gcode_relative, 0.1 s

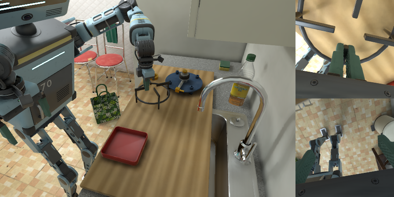R 334 -274 266, 0 0 -100, 0 -100 0, 110. L 475 225 122, -1 1 -100, 70 -72 -1, 7. Base. Camera 819 -488 669, -34 71 -62, 91 41 -2

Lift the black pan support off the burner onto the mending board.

T2 G91 G1 X-0.7 Y0.8 Z-3.9 A-0.2 B-0.3 C0.0 S29.7
